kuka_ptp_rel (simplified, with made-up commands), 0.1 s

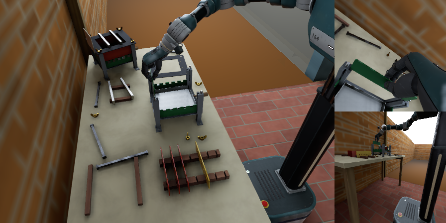R joints 77 48 -88 89 47 -53 56, 671 -200 1011, 9 1 -100, 100 -2 9, 0, tips 15 42 124, 23 54 125, 7 54 125, -10 43 56, -22 42 51. Torso joints 800. Base. Camera 738 644 1594, -10 -72 -68, -98 18 -4

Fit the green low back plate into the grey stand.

PTP_REL {A1 -0.40, A2 -0.20, A3 -0.04, A4 -0.38, A5 -0.35, A6 0.38, A7 0.13}
